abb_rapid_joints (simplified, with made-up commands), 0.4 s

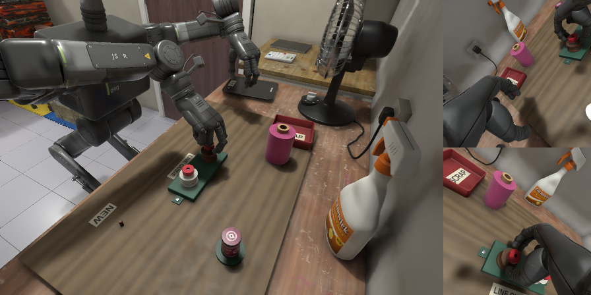R joints 132 35 -112 117 74 -73 90, 507 -112 79, 0 0 -100, 100 -10 0, 38, tips 15 21 124, 24 73 126, 6 73 125, -10 40 66, -22 39 60. L joints 106 51 -68 118 81 -84 42, 479 149 147, 0 0 -100, -91 43 0, 62, tips 15 -9 124, 24 -85 126, 6 -85 125, -10 -40 66, -21 -39 59. Torso joints 176. Base. Camera 742 -508 459, -34 68 -65, 89 46 2
T_ROB_R: MoveAbsJ [131.8,35.2,-111.9,116.7,74.3,-73.4,89.5], v10, fine, tool0;
T_ROB_R: g_MoveTo 37.5;
T_ROB_R: Set_thumb [15.1,20.7,124.1];
T_ROB_R: Set_index [23.9,73.1,125.8];
T_ROB_R: Set_middle [6.4,73.3,125.5];
T_ROB_R: Set_ring [-10.1,40.1,66.0];
T_ROB_R: Set_little [-21.6,39.4,59.8];
T_ROB_L: MoveAbsJ [106.3,51.0,-68.3,117.8,81.1,-84.0,42.1], v10, fine, tool0;
T_ROB_L: g_MoveTo 61.6;
T_ROB_L: Set_thumb [15.1,-8.7,124.4];
T_ROB_L: Set_index [23.7,-85.0,125.6];
T_ROB_L: Set_middle [5.8,-85.5,125.3];
T_ROB_L: Set_ring [-10.0,-40.3,65.8];
T_ROB_L: Set_little [-21.1,-39.2,59.3];
Set_torso [175.6];
Set_base [0.0,0.0,0.0];

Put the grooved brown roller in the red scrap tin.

T_ROB_R: MoveAbsJ [132.6,18.0,-115.0,102.1,90.5,-96.1,130.5], v200, fine, tool0;
T_ROB_R: Set_thumb [15.2,20.6,124.2];
T_ROB_R: Set_index [23.9,73.8,125.7];
T_ROB_R: Set_middle [6.3,72.7,125.4];
T_ROB_R: Set_ring [-10.1,40.1,65.9];
T_ROB_R: Set_little [-21.4,39.4,59.9];
T_ROB_L: MoveAbsJ [106.3,51.0,-68.3,117.9,81.1,-84.0,42.1], v10, fine, tool0;
T_ROB_L: Set_thumb [15.3,-8.6,124.3];
T_ROB_L: Set_index [23.7,-84.8,125.6];
T_ROB_L: Set_middle [5.8,-85.3,125.3];
T_ROB_L: Set_ring [-10.1,-40.4,65.8];
T_ROB_L: Set_little [-20.7,-39.2,59.1];
Set_base [-0.1,-0.1,0.0];
